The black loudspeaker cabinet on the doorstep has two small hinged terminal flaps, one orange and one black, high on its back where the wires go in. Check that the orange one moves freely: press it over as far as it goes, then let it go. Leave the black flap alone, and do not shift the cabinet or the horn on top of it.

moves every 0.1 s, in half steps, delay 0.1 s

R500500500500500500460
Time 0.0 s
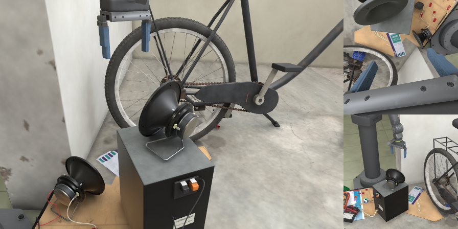C528 R473543409500600500431500427110

R508498486500494500460
R522496466500482500460
R538498443500474500500
R550500425500468500460
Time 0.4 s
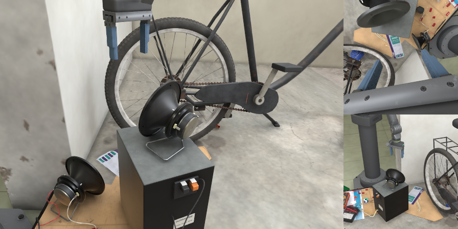C528 R478543403500600500440500420070

R558502411500466500460
R560506412500466500460
R561514411500466500461
R561522415498468499500
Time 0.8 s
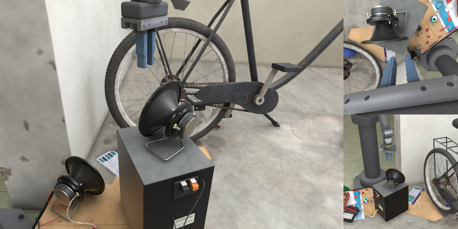C528 R491544383500600501463500407000

R559530418498468499500
R561538422500466500500
R558548427500466500500
R557558434498468499500
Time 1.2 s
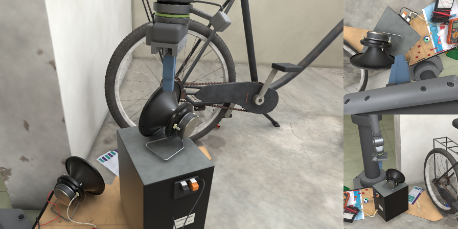C528 R504553366499600500487500401000

R552568442498468499500
R547580451501466498500
R540590463501466498500
R536596474498468499500
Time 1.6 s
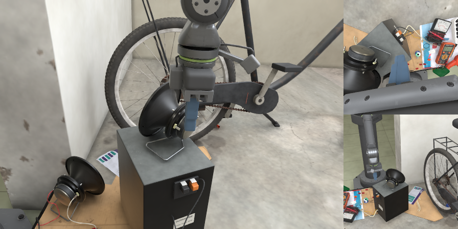C528 R515569355499600501513501401000

R527596486498466499500
R516586496501466498500
R510572503501470498500
R506552506499476497500
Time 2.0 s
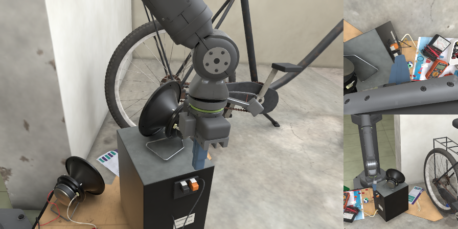C528 R519588353499600500536501407000

R504532505498484499500
R501514503
hold
hold
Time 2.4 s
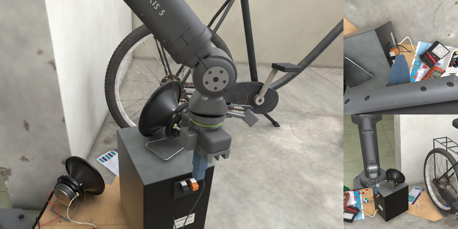C528 R519593354500600500543500410000

R500502500
R502510501
R502520504
R502524504
R502524504
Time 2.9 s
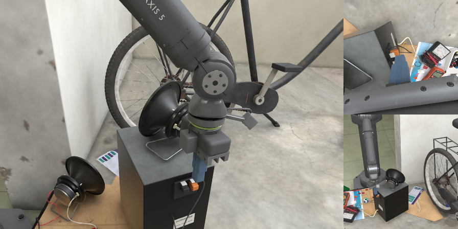C528 R520595354500600500543500410000

R501524503
R502520501
R501516498
R501514498
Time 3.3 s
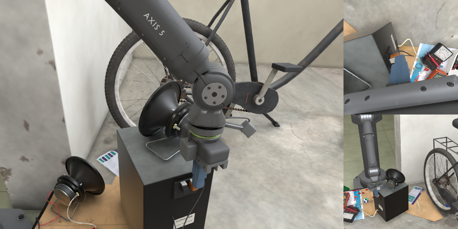C528 R520600354500600500543500410000

R500514500
R499514502
R499510502
hold
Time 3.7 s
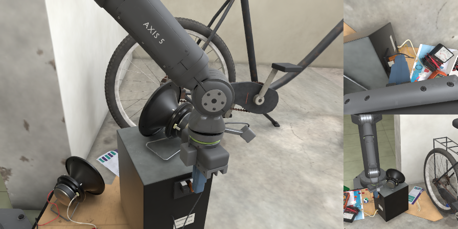C528 R520602354500600499543500410000

hold
R497498501
R497486501
R497470501
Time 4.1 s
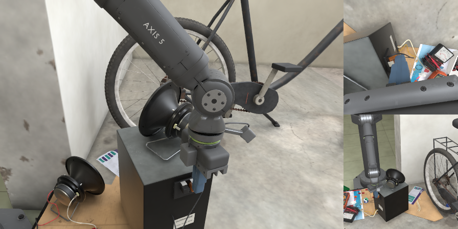C528 R520601354500600500543500410000

R501456498500500500540
R506440494501500498540
R506434490500500500540
R506436485500500500540
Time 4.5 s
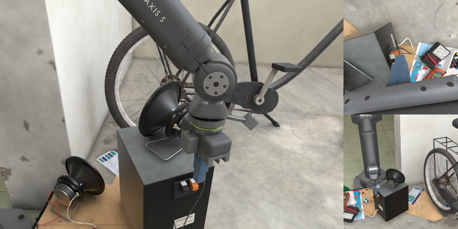C528 R520591353501600500543500410000

R506442485500500500540
R505456487502500501540
R506470490501500503540
R504484493499500502540
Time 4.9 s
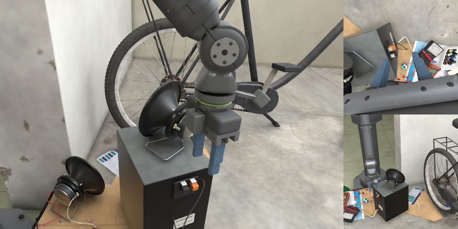C528 R522580350500600500543500410070

R501494498498500499530
hold
hold
hold
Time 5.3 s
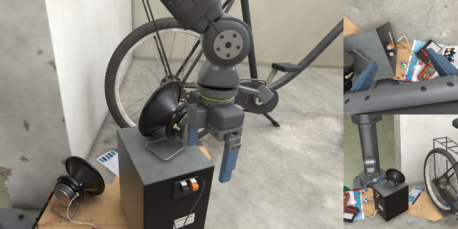C528 R522578350500600500543500410110

hold
hold
hold
hold
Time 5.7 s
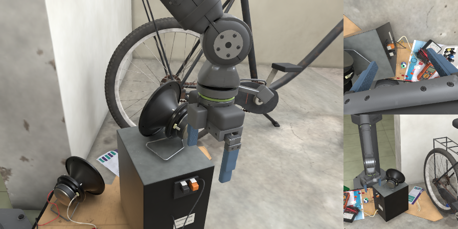C528 R522578350500600500543500410110

hold
hold
hold
hold
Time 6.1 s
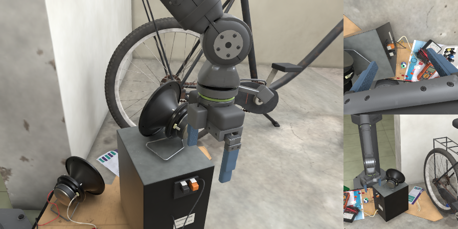C528 R522578350500600500543500410110

done
